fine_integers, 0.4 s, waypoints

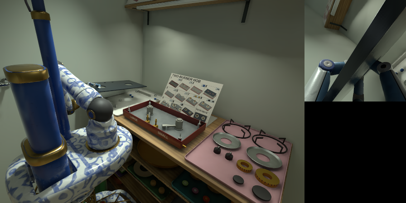R 267 432 199, 86 2 52, 52 0 -86, 4, tips 0 1 137, 5 13 146, -5 14 145. Base. Camera -228 -590 527, 67 64 -38, 70 -71 4
26729,43198,19851,-8103,7874,-14110,391,0,113,13661,514,1322,14589,-464,1380,14545,0,0,0

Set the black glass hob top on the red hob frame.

26654,43050,23843,-7462,7435,-14308,2176,0,489,13485,-2185,-1419,12085,2033,-1461,12142,35,6,-1
